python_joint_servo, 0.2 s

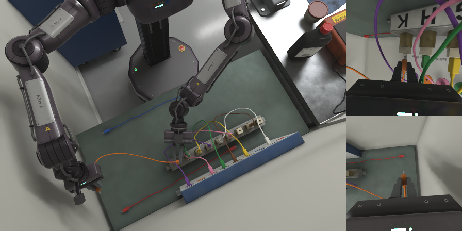R joints 117 61 -122 65 -65 14 -84, 613 -525 230, 37 0 -93, 0 -100 0, 12. L joints 78 -8 -120 60 4 -41 110, 656 -221 120, 84 -44 -31, 46 89 0, 12. Torso joints 735. Base. Camera 685 -252 1143, -19 9 -98, 44 90 0
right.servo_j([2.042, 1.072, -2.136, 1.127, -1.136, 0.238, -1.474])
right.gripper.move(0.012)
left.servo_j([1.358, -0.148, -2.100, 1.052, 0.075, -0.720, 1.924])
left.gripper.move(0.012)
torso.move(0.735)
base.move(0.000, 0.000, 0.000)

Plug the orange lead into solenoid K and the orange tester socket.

right.servo_j([2.042, 1.073, -2.136, 1.126, -1.136, 0.238, -1.475])
right.gripper.move(0.000)
left.servo_j([1.357, -0.148, -2.101, 1.052, 0.076, -0.722, 1.923])
left.gripper.move(0.000)
